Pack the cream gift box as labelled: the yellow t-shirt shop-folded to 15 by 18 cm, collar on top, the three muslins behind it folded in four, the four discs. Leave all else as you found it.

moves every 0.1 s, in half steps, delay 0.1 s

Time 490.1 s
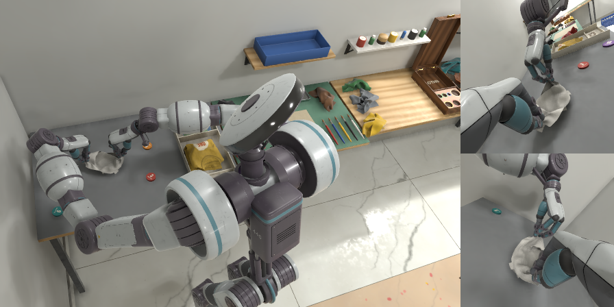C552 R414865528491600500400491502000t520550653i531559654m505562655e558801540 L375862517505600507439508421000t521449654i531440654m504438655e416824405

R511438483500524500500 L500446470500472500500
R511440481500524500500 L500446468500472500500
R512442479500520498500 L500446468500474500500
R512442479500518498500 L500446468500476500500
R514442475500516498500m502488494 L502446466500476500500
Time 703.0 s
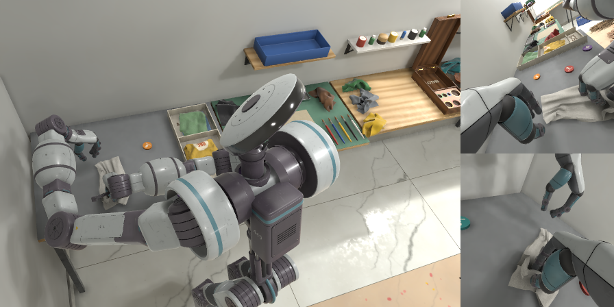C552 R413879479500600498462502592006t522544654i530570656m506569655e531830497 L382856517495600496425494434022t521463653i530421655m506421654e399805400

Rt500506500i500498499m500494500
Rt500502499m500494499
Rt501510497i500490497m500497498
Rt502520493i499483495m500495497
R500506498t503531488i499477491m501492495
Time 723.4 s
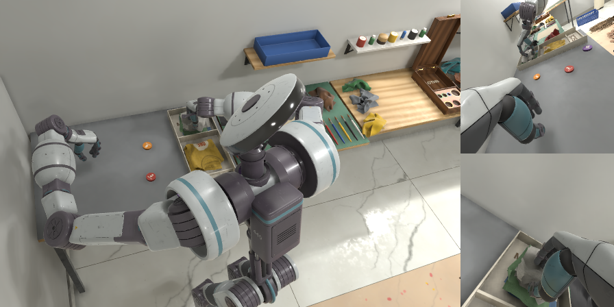C552 R493869585500600503471497596043t521526653i530590655m506590654e614794542 L382856517496600496425494434022t521463653i530421655m506421654e398804400

R500472500
R500456500502500502500
R498450496502498502500
R493448483504492500500
R490452471504488500500e509480509
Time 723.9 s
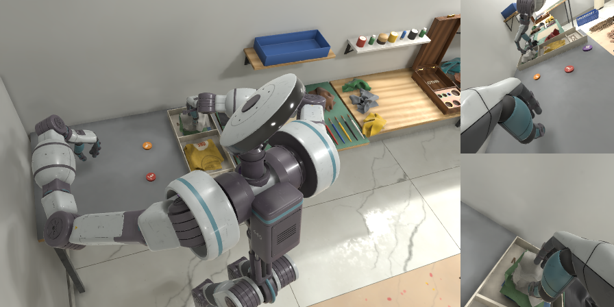C552 R492858583498600505468495595043t521527653i530590655m506590654e616791543 L382856517496600496425494434022t521463653i530421655m506421654e398804400

R489464465504488500500e508484507
R492474469502492500500
R493486481
hold
hold
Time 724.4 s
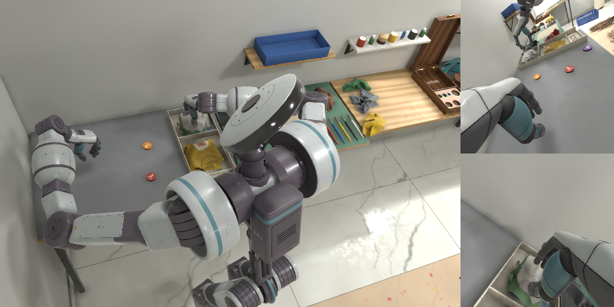C552 R491854578498600506464493593043t521527653i530590655m506590654e617789544 L382856517496600496425494434022t521463653i530421655m506421654e398804400

hold
hold
R507500511t500497500i500503500m500503500
R516504525498502500500t500493500i500507500m500506500
R527508542496504500500i500506500
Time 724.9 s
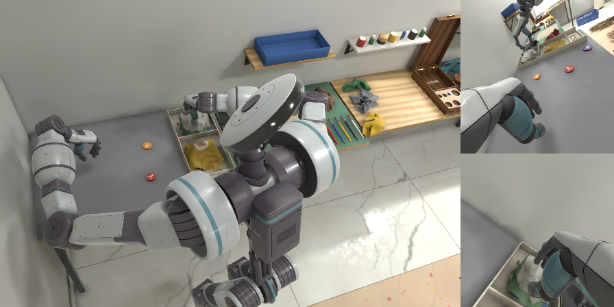C552 R492854581498600506464494593049t521524653i530593655m506593654e618789544 L382856517496600496425494434022t521463653i530421655m506421654e398804400

R532514551496504500500
R532518551496504498500
R531522548496506498500e510490501
R525524544496504500500
R521526542498502500500
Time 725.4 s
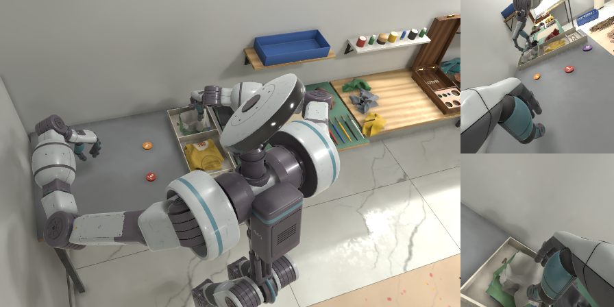C552 R499858593499600502468498595056t521520653i530596655m506596654e621787544 L382856517495600496425494434022t521463653i530421655m506421654e398804400

R516534529
R511536521
R505534510
R502532504
R500530498
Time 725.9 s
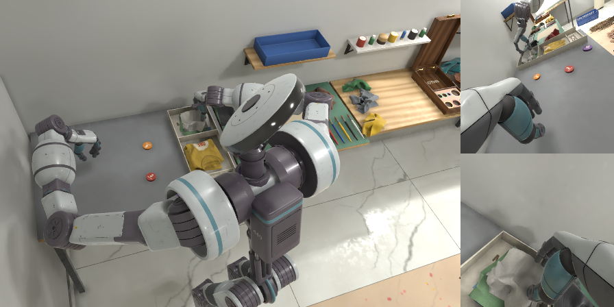C552 R502867597500600501468499595056t521520653i530596655m506596654e621789543 L382856517495600496425494434022t521463653i530421655m506421654e398804400

R500530500
R500522500
R500516500
hold
R500504500
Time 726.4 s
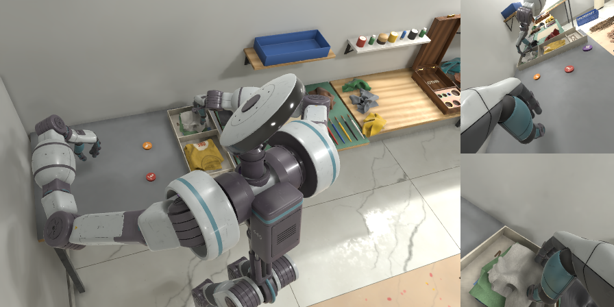C552 R502872597500600502468498595056t521520653i530596655m506596654e620792542 L382856517496600496425494434022t521463653i530421655m506421654e398804400

hold
hold
R500504500
R500506500
hold
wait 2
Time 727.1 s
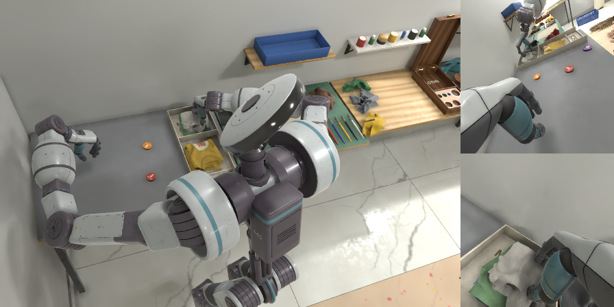C552 R502872597500600502468498595056t521520653i530596655m506596654e620792542 L382856517496600496425494434022t521463653i530421655m506421654e398804400

hold
R500504500e498494504
R500506500
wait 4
R500504500
R500506500
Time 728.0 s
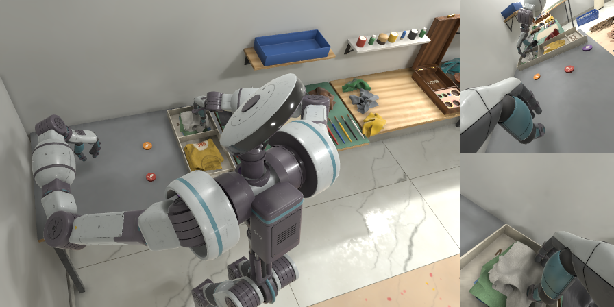C552 R502873597500600502468498595056t521520653i530596655m506596654e620792542 L382856517496600496425494434022t521463653i530421655m506421654e398804400

hold
hold
hold
R500504500
R500506500
hold
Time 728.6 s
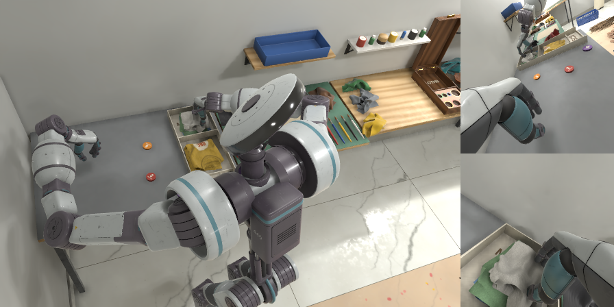C552 R502875597500600502468498595056t521520653i530596655m506596654e619792542 L382856517496600496425494434022t521463653i530421655m506421654e398804400

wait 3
R500504498
R500506498
R500506500
hold
Rm500501501
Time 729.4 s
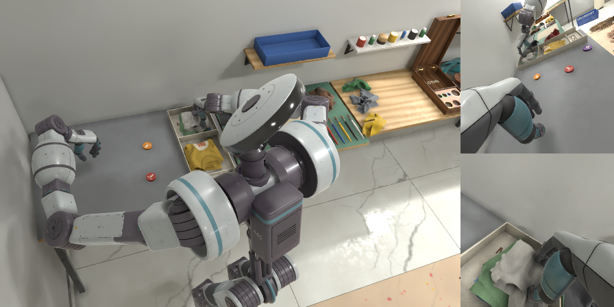C552 R502875597500600502468498595056t521520653i530596655m506597655e619792542 L382856517496600496425494434022t521463653i530421655m506421654e398804400

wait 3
R500504500m499500500
R500506500
hold
hold
R500502500
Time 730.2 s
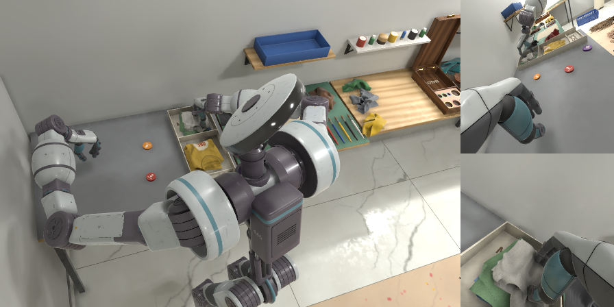C552 R502876597500600502468498595056t521520653i530596655m505596655e619793542 L382856517496600496425494434022t521463653i530421655m506421654e398804400

hold
Rm501500500
R500504500
R500506500
R500506500
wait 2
R500498500t501498501i500501500m500502500
R500488500
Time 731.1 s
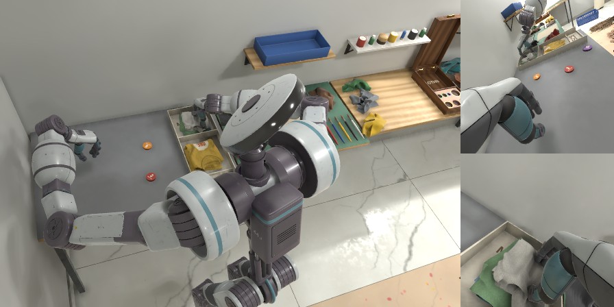C552 R502876597500600502468498595057t521519654i530597655m506597654e619793542 L382856517496600496425494434022t521463653i530421655m506421654e398804400

R500472500
R500460502t500499500
R500452502
R502452498t499501499
R497444486m500499500e507476509
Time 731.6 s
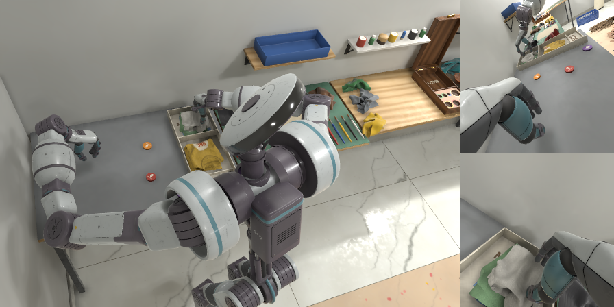C552 R502867597499600502468498595059t522518654i530597655m506598654e621790543 L382856517496600496425494434022t521463653i530421655m506421654e398804400

R492436471e505474510
R483436453
R481450436
R479470428498494500500
R479486424498486500500
